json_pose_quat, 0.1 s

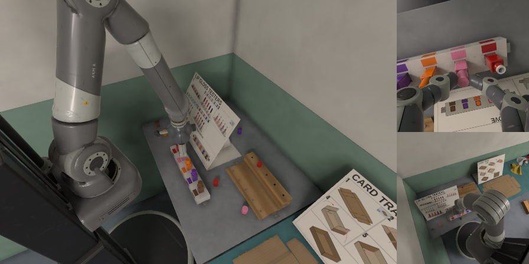R 402 11 103, 4 5 -100, 57 82 6, 13, tips 0 -19 175, 30 108 170, 0 18 177, -30 108 170. Base. Camera 47 -483 831, 47 51 -72, 71 -70 -3
{"arm": {"position": [0.402, 0.011, 0.103], "rotation": [0.009, 0.301, 0.953, 0.031], "gripper": 0.013, "thumb": [0.000, -0.019, 0.175], "index": [0.030, 0.108, 0.170], "middle": [0.000, 0.018, 0.177], "ring": [-0.030, 0.108, 0.170]}, "base": [0.000, 0.000, 0.000]}

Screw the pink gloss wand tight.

{"arm": {"position": [0.403, 0.011, 0.102], "rotation": [0.016, 0.520, 0.854, 0.028], "gripper": 0.000, "thumb": [0.000, -0.007, 0.171], "middle": [0.000, -0.002, 0.169], "ring": [-0.030, 0.100, 0.175]}}
